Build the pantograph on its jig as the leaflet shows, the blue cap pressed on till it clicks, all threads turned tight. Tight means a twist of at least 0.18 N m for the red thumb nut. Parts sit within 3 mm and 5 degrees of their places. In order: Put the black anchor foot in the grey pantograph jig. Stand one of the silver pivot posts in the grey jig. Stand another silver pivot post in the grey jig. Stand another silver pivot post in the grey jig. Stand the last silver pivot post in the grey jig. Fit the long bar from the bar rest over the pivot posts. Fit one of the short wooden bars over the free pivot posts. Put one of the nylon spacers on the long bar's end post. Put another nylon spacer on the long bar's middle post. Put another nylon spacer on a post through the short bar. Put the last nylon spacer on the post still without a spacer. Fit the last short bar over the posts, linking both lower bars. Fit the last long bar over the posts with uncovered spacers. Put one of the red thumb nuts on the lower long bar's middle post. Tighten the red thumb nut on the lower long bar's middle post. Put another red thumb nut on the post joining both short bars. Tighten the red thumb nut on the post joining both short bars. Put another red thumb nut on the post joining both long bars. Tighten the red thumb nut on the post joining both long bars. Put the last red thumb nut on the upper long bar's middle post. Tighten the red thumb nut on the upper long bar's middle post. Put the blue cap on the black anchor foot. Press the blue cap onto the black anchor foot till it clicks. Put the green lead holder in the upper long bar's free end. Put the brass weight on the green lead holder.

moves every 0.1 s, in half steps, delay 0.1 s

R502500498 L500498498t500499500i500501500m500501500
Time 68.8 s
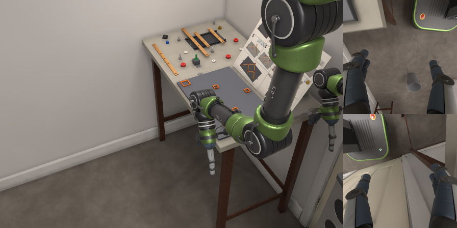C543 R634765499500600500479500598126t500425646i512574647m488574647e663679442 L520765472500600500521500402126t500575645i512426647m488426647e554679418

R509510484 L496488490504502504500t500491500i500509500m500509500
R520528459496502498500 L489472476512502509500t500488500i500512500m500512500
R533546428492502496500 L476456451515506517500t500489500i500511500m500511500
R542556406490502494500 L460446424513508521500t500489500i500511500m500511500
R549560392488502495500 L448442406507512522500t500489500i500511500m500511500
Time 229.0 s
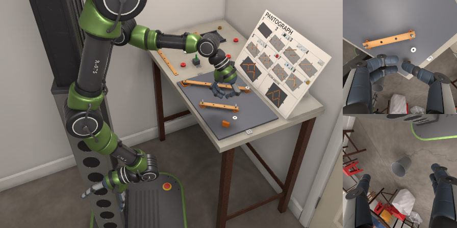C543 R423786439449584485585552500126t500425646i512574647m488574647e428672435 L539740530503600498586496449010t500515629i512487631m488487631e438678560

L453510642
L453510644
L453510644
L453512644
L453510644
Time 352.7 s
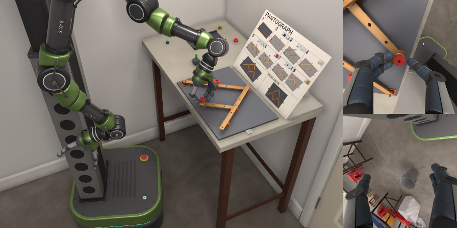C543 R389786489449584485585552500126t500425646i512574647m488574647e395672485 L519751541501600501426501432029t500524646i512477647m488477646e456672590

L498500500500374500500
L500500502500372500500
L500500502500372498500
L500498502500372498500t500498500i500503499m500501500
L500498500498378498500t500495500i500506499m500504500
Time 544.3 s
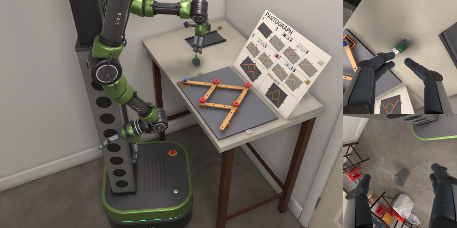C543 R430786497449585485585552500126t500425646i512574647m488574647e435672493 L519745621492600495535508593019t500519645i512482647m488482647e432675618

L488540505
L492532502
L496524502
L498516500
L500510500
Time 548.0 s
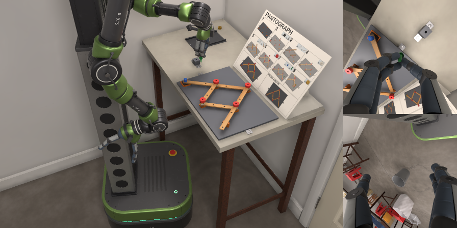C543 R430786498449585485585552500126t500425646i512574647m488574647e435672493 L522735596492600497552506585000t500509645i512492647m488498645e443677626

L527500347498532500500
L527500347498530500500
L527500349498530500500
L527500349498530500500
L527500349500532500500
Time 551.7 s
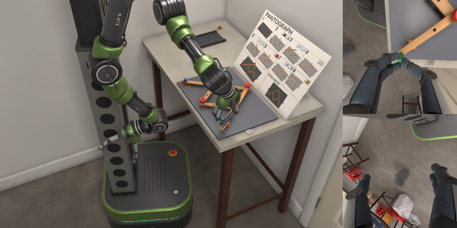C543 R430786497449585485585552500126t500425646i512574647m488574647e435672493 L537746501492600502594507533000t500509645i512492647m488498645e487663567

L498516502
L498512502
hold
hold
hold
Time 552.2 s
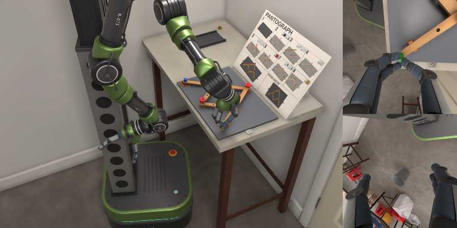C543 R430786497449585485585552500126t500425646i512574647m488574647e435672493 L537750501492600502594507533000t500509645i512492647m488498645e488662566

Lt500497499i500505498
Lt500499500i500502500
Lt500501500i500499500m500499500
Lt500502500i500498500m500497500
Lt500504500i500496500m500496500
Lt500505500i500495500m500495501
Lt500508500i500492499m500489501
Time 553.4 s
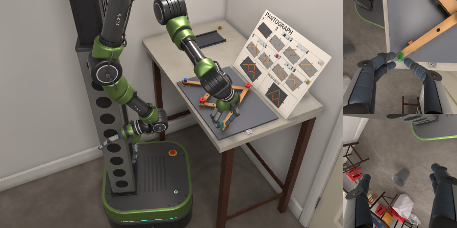C543 R430786497449585485585552500126t500425646i512574647m488574647e435672493 L537750501492600502594507533017t500518646i512483647m488484646e488662566

L498482502
L498472502
L498466502
L498474502
hold
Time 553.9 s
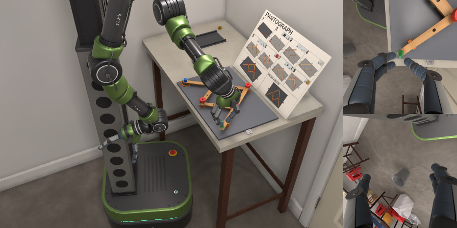C543 R430786497449584485585552500126t500425646i512574647m488574647e435672493 L537744501492600502594507533017t500518646i512483647m488484646e487664568

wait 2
Lt500501500m500499500
Lt500509503i500492503m500491503
Lt500526505i500474505m500474505
Lt500541503i500457503m500455503
Lt500547498i500455498m500452498
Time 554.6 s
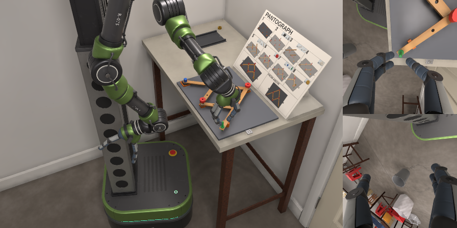C543 R430786497449584485585552500126t500425646i512574647m488574647e435672493 L537744501492600502594507533033t500526648i512476649m488475649e487664568

Lt500535495i500466495m500465495
Lt500520495i500479495m500481495
hold
Lt500503499
L500498506t500496500i500504500m500504500
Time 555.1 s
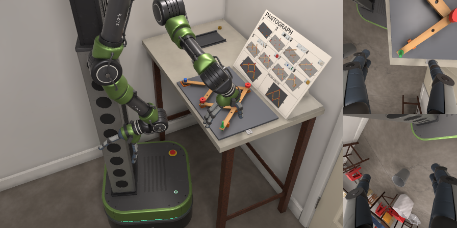C543 R430786497449584485585552500126t500425646i512574647m488574647e435672493 L537744501492600502594507533126t500574646i512427647m488427647e487664568

L502498534500494500500t500488500i500512500m500512500
L503500570500486500500m500512500
L505502612502478500500t500489499i500510499m500511499
L508502638502474498500t500489499i500510499m500511499
L509502650502472498500t500489500i500511500m500512500
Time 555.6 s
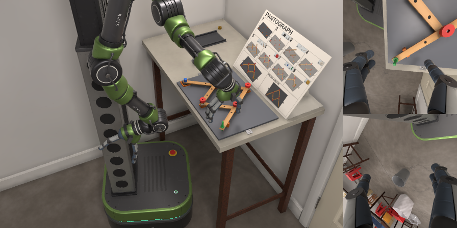C543 R430786497449585485585552500126t500425646i512574647m488574647e435672493 L538744514492600502591507542103t500561646i512440647m488441647e483671582

L509502652502470498500t500488500i500512500m500513500
L509502652504470498500t500487497i500513498m500513496
L509502652504470498500t500488493i500512494m500512492
L509502652504470498500t500487487i500513488m500514485
L509502652504470498500t500487487i500513486m500512488
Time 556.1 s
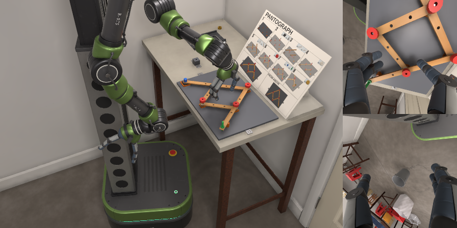C543 R430786497449584485585552500126t500425646i512574647m488574647e435672493 L541745548493600501579505561065t500542641i512459643m488461641e473678603

L509502652504470498500t500488490i500511489m500511491
L509504652504472496500t500489495i500510494m500510497
L509504652504472496500t500500499i500499499m500500499
L509504652504470498500t500497498i500503499m500503499
L511502652502470498500t500499500i500501500m500501500
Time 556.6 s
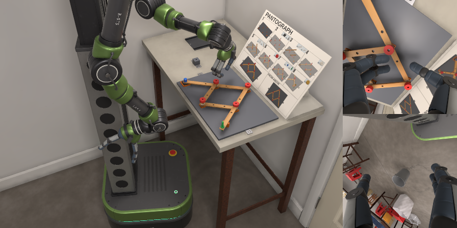C543 R430786497449584485585552500126t500425646i512574647m488574647e435672493 L544745582495600501563502578039t500529630i512472631m488474631e462680615

L511502652502470498500t500495498i500503499m500503499
L511502650504470496500t500496499i500503499m500503499
L511502650504470496500t500497500i500503500m500502500
L511502652504472498500t500499500i500501500m500501500
L511502652504472498500t500498500i500502500m500502500
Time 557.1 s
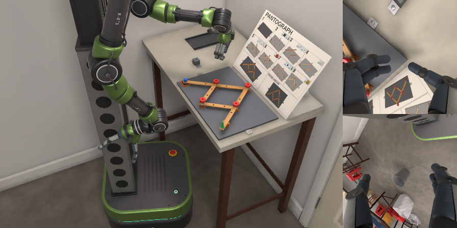C543 R430786497449585485585552500126t500425646i512574647m488574647e435672493 L546746616496600501543501590031t500524629i512475630m488476630e457679615

L511504652504470498500t500500501i500500501m500500501
L511504652504470496500t500498500i500502500m500501500
L513502654504470498500t500501501m500500501
L513502654504470498500i500501500
L513502654502470498500
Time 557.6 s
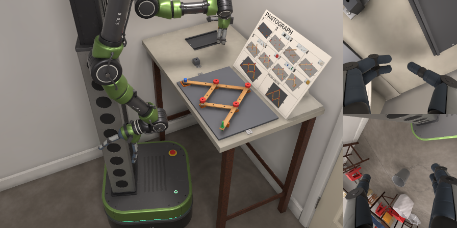C543 R430786497449585485585552500126t500425646i512574647m488574647e435672493 L549747650497600501521500598029t500523629i512477630m488477630e465679615

L511502652502472498500
L513502652502472498500
L513502652504470498500
L513502652504470498500
L513504648502472498500
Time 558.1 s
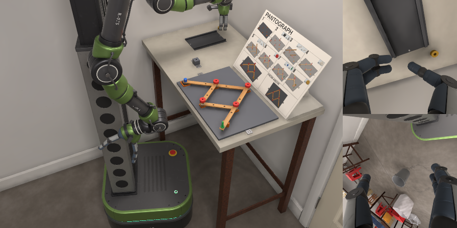C543 R430786498449584485585552500126t500425646i512574647m488574647e435672493 L552748684498600501498499600030t500524630i512477630m488477631e480677626

L512518620502478498500
L508532586502484498500
L502528546502490498500
L501514518
hold
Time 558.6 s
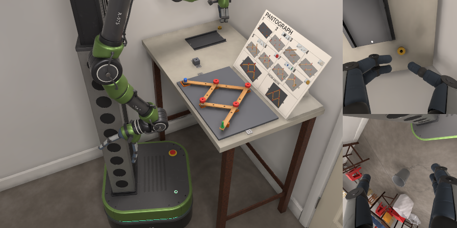C543 R430786498449584485585552500126t500425646i512574647m488574647e435672493 L554752705499600501484499599030t500524630i512477630m488477631e491672636

hold
hold
hold
hold
hold
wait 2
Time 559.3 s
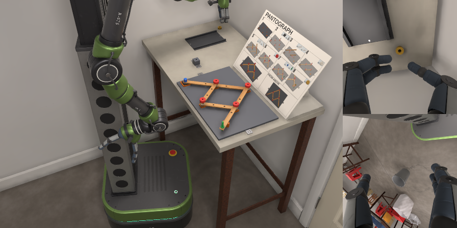C543 R430786498449584485585552500126t500425646i512574647m488574647e435672493 L554753705500600501484499599030t500524630i512477630m488477631e491672637

L492520496
L488542497
L484554497502500502500
L488550497
L492540496
L494530498
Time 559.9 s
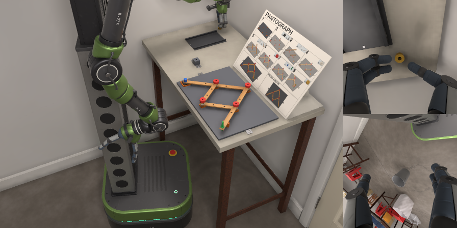C543 R430786498449584485585552500126t500425646i512574647m488574647e435672493 L552761705499600502484498599030t500524630i512477630m488477631e492672638

L496518498
L498510500
hold
hold
L498500498
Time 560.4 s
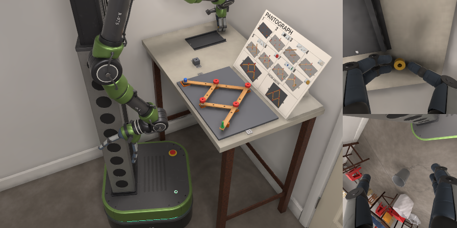C543 R430786498449584485585552500126t500425646i512574647m488574647e435672493 L551766705499600502484498599030t500524629i512477630m488477631e494671639

Lt500496500i500504500m500504500
Lt500495500i500505500m500505500
Lm500505500
Lt500495500i500505500m500505500
Lt500495500i500505500m500505500
Li500505500m500505500
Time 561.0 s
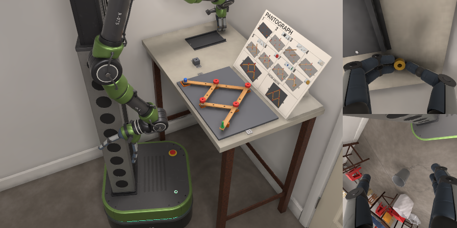C543 R430786498449584485585552500126t500425646i512574647m488574647e435672493 L551766705499600502484498599017t500518629i512483630m488484631e494671639

Lt500495500i500505500m500505500
Lt500501500i500505500m500500499
Lt500499499i500500499m500502498
Lt500498499i500500499
Lm500502499
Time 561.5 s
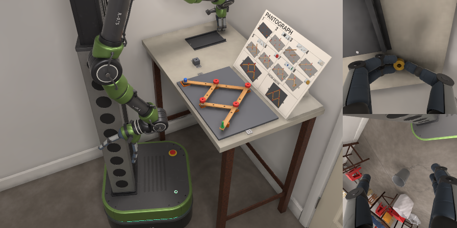C543 R430786498449584485585552500126t500425646i512574647m488574647e435672493 L551766705499600502484498599014t500517629i512486630m488485630e494671639

L500496500
L500488498
L500476498
L498464498
L498456500
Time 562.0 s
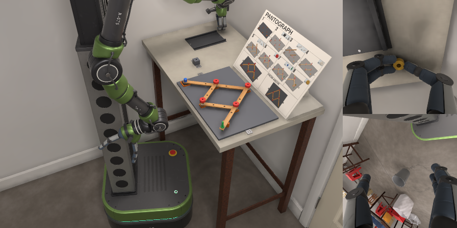C543 R430786498449584485585552500126t500425646i512574647m488574647e435672493 L551763705499600502484498599013t500516629i512485630m488485631e493671638

L498452498
L500452500
L498460498
L498474498
hold
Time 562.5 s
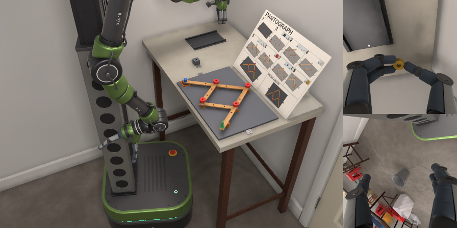C543 R430786498449584485585552500126t500425646i512574647m488574647e435672493 L551754704499600502484498599013t500516629i512485630m488485631e489673636

hold
hold
L497478480500504500500
L496462454500510500500
L494464412500518500500
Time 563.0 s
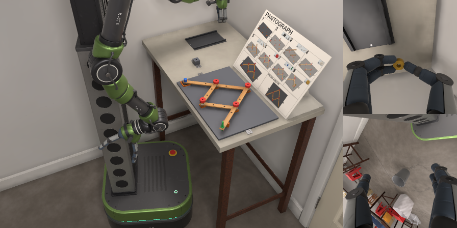C543 R430786498449584485585552500126t500425646i512574647m488574647e435672493 L551750702499600502486498599013t500516629i512485630m488485631e486675633

L490476376498524500500
L489488354498528500500
L489492350498530500500
L489496350500530500500
L489496350498530500500
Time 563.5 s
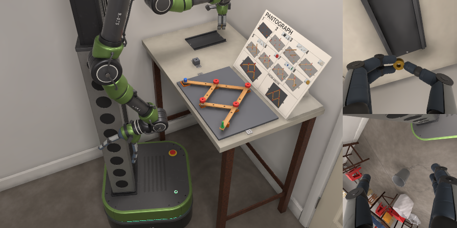C543 R430786497449584485585552500126t500425646i512574647m488574647e435672493 L549747671499600502507498600013t500516629i512485630m488485631e470679618

L489496350498528500500
L491496350498528498500
L491496348498530498500
L491496348498530500500
L491496348498530500500
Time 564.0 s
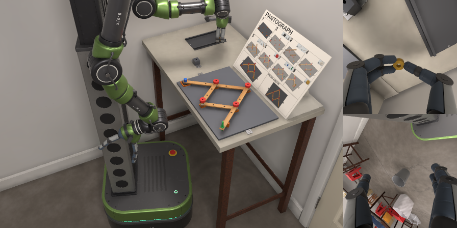C543 R430786497449584485585552500126t500425646i512574647m488574647e435672493 L547746638500600503529498596013t500516629i512485630m488485631e456679614

L491498350498530500500
L491498350496530500500
L491498350496530500500
L491496348496530500500
L493496348498530500500
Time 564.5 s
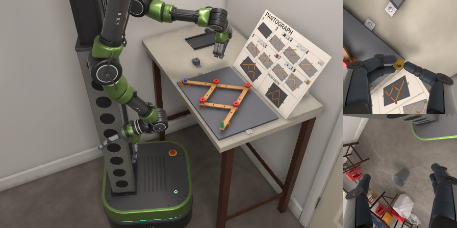C543 R430786497449584485585552500126t500425646i512574647m488574647e435672493 L544745604501600502550498586013t500516629i512485630m488485631e455679618

L493496348498530500500
L493496348498530500500
L491496346498530500500
L491496346498530500500
L491496348498530502500
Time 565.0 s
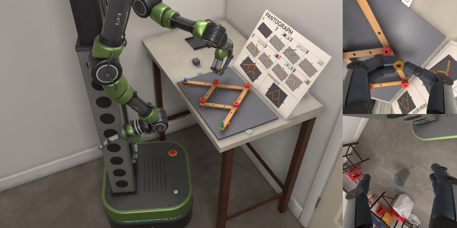C543 R430786497449584485585552500126t500425646i512574647m488574647e435672493 L542744571502600502569497572013t500516629i512485630m488485631e464679613

L493496348498528502500
L493496348498528500500
L491496348498530500500
L491494348498530500500
L491494350498530500500
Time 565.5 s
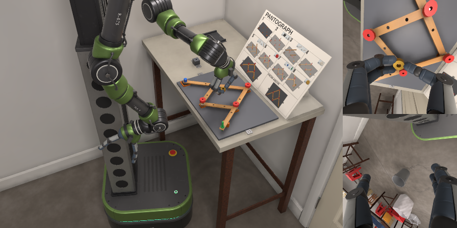C543 R430786497449584485585552500126t500425646i512574647m488574647e435672493 L540744537502600502584498555013t500516629i512485630m488485631e475677596

L491494350498530500500
L489494354498530500500
L490494366498526500500
L491496388498522500500
L495504430498514500500
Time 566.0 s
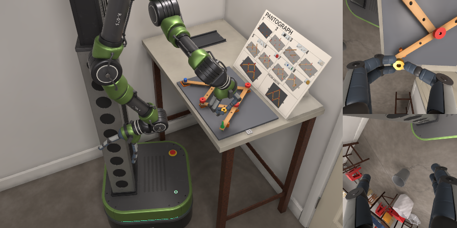C543 R430786497449585485585552500126t500425646i512574647m488574647e435672493 L538743508502600501593498537013t500516629i512485630m488485631e482670578

L497514470
L498514496
hold
L500500502
hold
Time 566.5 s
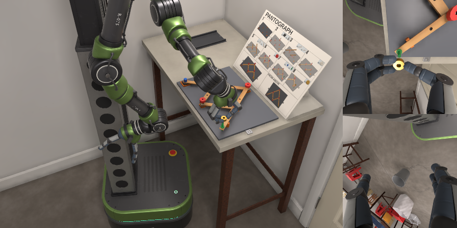C543 R430786497449584485585552500126t500425646i512574647m488574647e435672493 L537745501502600501594498533013t500516629i512485630m488485631e484665570

hold
L498504506
L496508510
L497512512
L496512510t500498499i500501499m500501500
